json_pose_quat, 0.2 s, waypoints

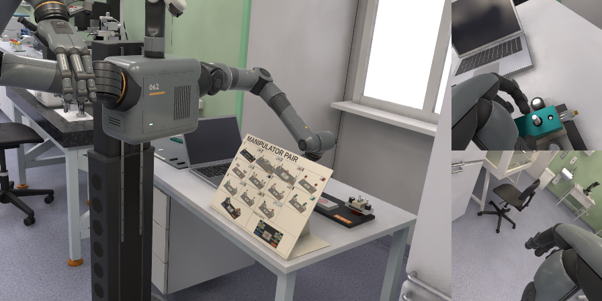R 338 -448 531, 0 0 -100, 98 -19 0, 96, tips 17 -13 122, 29 106 123, 6 107 125, -18 107 121. L 296 584 69, 7 24 -97, 100 -3 7, 18, tips 17 -22 108, 26 -67 110, 6 -45 64, -14 -43 56. Base. Camera 1140 -928 715, -61 73 -31, 75 66 7
{"right": {"position": [0.338, -0.448, 0.531], "rotation": [0.002, -0.771, -0.637, -0.001], "gripper": 0.096, "thumb": [0.017, -0.013, 0.122], "index": [0.029, 0.106, 0.123], "middle": [0.006, 0.107, 0.125], "ring": [-0.018, 0.107, 0.121]}, "left": {"position": [0.296, 0.584, 0.069], "rotation": [0.059, -0.710, -0.693, -0.110], "gripper": 0.018, "thumb": [0.017, -0.022, 0.108], "index": [0.026, -0.067, 0.110], "middle": [0.006, -0.045, 0.064], "ring": [-0.014, -0.043, 0.056]}, "base": [0.000, 0.000, 0.000]}

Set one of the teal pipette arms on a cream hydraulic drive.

{"right": {"position": [0.337, -0.448, 0.531], "index": [0.029, 0.106, 0.124]}, "left": {"position": [0.296, 0.584, 0.068], "gripper": 0.025, "thumb": [0.017, -0.018, 0.108], "index": [0.027, -0.075, 0.110], "middle": [0.006, -0.044, 0.067], "ring": [-0.014, -0.042, 0.060]}}
